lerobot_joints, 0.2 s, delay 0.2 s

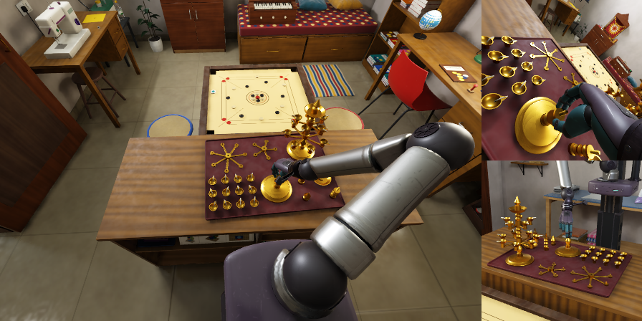R joints 56 68 39 113 7 -12 -74, 487 -73 894, 0 1 -100, 92 38 0, 20, tips 15 27 124, 23 62 124, 6 63 124, -9 40 59, -21 40 53. Torso joints 840. Base. Head -6 54. Camera 13 144 1716, 58 -6 -81, -10 -100 0
{"j1.pos": 56.3, "j2.pos": 68.1, "j3.pos": 38.6, "j4.pos": 113.2, "j5.pos": 7.0, "j6.pos": -12.1, "j7.pos": -74.4, "grip.pos": 21, "thumb_x.pos": 15.5, "thumb_y.pos": 27.3, "thumb_z.pos": 124.2, "index_x.pos": 23.2, "index_y.pos": 62.0, "index_z.pos": 124.2, "middle_x.pos": 6.2, "middle_y.pos": 63.2, "middle_z.pos": 124.4, "ring_x.pos": -9.5, "ring_y.pos": 40.0, "ring_z.pos": 58.9, "little_x.pos": -21.2, "little_y.pos": 40.1, "little_z.pos": 53.4, "t1.pos": 840.2, "forward.pos": 0.0, "left.pos": 0.0, "turn_left.pos": 0.0, "pan.pos": -5.7, "tilt.pos": 54.5}

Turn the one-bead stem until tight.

{"j1.pos": 44.3, "j2.pos": 71.8, "j3.pos": 43.7, "j4.pos": 117.5, "j5.pos": 43.6, "j6.pos": -59.0, "j7.pos": -48.1, "grip.pos": 6, "thumb_x.pos": 17.3, "thumb_y.pos": 49.5, "thumb_z.pos": 117.9, "index_x.pos": 22.2, "index_y.pos": 56.9, "index_z.pos": 122.2, "middle_x.pos": 6.3, "middle_y.pos": 56.2, "middle_z.pos": 121.4, "ring_x.pos": -10.0, "ring_y.pos": 40.5, "ring_z.pos": 57.3, "little_x.pos": -21.2, "little_y.pos": 41.2, "little_z.pos": 51.0, "t1.pos": 841.1, "forward.pos": 0.2, "left.pos": 0.1, "turn_left.pos": 0.0, "pan.pos": -5.7, "tilt.pos": 54.4}
